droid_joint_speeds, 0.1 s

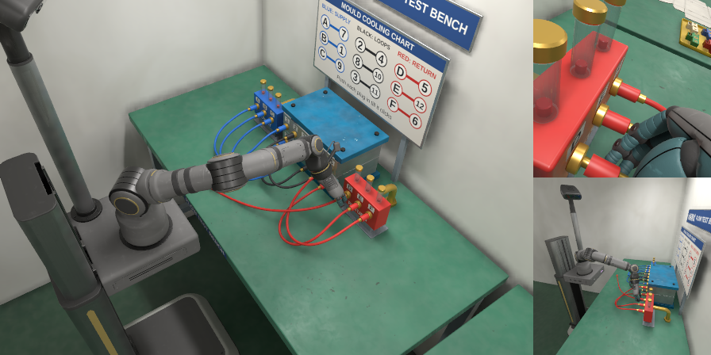R joints 44 66 56 74 91 -66 -44, 617 -179 95, 39 14 -91, -14 -97 -21, 10, tips 11 29 104, 20 52 105, 5 51 105. Torso joints 593. Base. Camera -94 -874 1190, 37 59 -72, 84 -54 0

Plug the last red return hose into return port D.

[-0.09, 0.06, -0.01, -0.15, 0.00, -0.01, 0.08, 1.00, 0.000, 0.000, 0.000, 0.000, 0.000, 0.000, 0.000, 0.000, 0.000, 0.000, 0.000, 0.000, 0.00]
